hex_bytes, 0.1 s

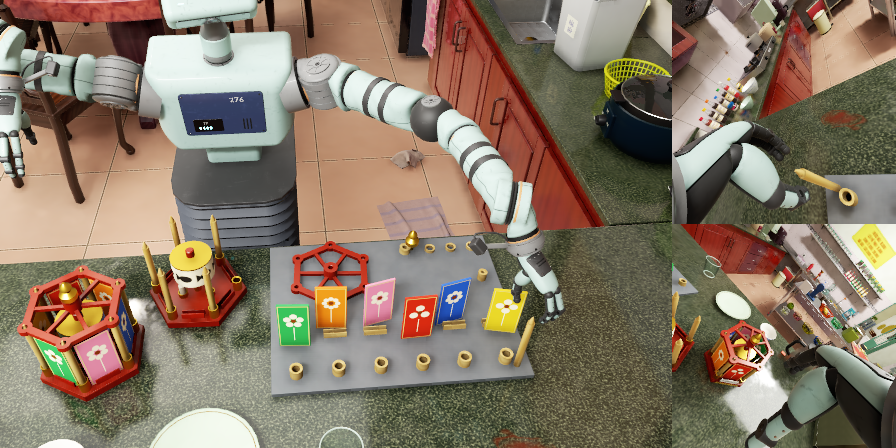R -574 682 919, 0 100 0, 8 0 -100, 81, tips 13 -10 103, 18 89 104, 3 90 105. L 348 852 698, -1 100 1, -67 -1 74, 44, tips 13 -11 104, 18 -68 105, 4 -68 105. Base. Camera 1036, 0 68 73, 100 0 0

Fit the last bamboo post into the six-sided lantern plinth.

8008008008008008000008008008008008008008008008007F27F7806800800800732800800800800800800800800800800800800
